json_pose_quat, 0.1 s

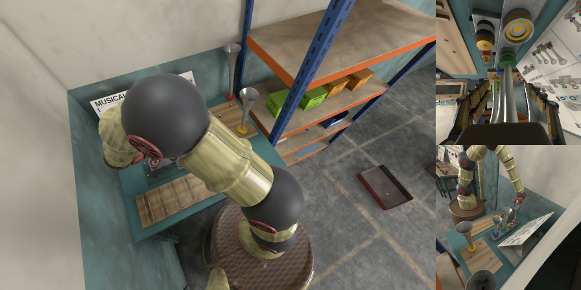R 473 131 127, 28 -81 -51, 95 31 2, 91. Camera 38 169 775, 47 -20 -86, -39 -92 0
{"arm": {"position": [0.473, 0.131, 0.127], "rotation": [0.407, 0.513, 0.701, -0.282], "gripper": 0.091}}

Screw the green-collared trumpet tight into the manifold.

{"arm": {"position": [0.465, 0.153, 0.142], "rotation": [0.398, 0.516, 0.706, -0.277]}}
